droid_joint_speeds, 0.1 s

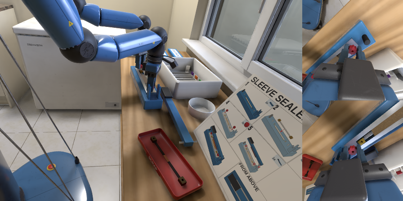R joints -12 20 75 0 -95 -120, 548 -119 863, 0 0 -100, 74 67 0, 27. L joints -11 36 49 0 -85 120, 628 112 864, 0 0 -100, 94 33 0, 27. Torso joints 759. Base. Camera 114 -689 1255, 52 66 -54, 83 -55 11

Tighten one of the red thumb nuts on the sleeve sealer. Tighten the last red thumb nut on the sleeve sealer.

[0.00, 0.01, -0.01, 0.00, 0.00, 0.17, 1.00, 0.00, 0.01, -0.02, 0.00, 0.00, -0.17, 1.00, 0.000, 0.000, 0.000, 0.00]
